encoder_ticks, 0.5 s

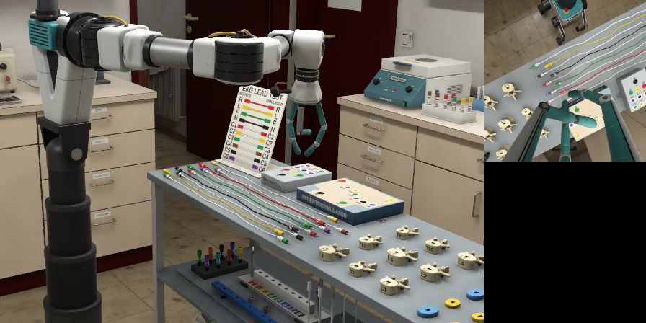R joints 93 77 -94 115 92 -83 10, 497 -400 214, 5 10 -99, 87 48 10, 40, tips 0 53 154, 11 7 200, -11 7 200. Torso joints 485. Base. Camera -838 -1829 763, 60 75 -28, 79 -62 2
3108,2919,975,3362,3099,1109,2161,40,0,53,154,11,7,200,-11,7,200,485,0,0,2048

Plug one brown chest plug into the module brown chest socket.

2921,2770,1154,3282,3097,1160,2671,40,0,53,154,11,7,200,-11,7,200,485,0,0,2048
